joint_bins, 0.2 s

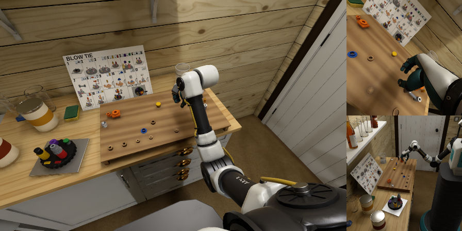R joints 28 9 108 17 -97 -3, 535 -248 1061, 2 4 -100, 98 18 2, 25, tips 15 27 124, 23 67 126, 6 67 125, -10 40 66, -21 39 60. Torso joints 447. Base. Head -21 48. Camera 65 -37 1548, 62 -24 -75, -36 -93 0

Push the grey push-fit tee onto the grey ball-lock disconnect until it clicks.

128 128 128 128 128 128 66 128 128 128 128 128 128 128 128 128 128 128 128 128 128 128 128 128 123 124 128 128
